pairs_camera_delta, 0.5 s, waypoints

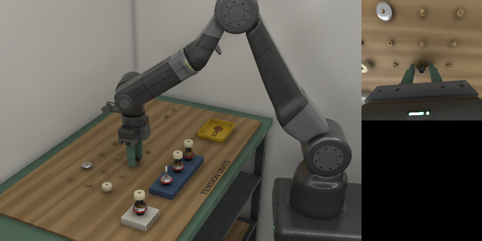R -133 111 1427, 0 89 45, 34 -43 84, 37. Camera 780, 0 -89 -46

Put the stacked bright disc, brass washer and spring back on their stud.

position x=+0 y=-11 z=-6 rotation rx=+0.0 ry=+0.0 rz=+0.0 grip=-18
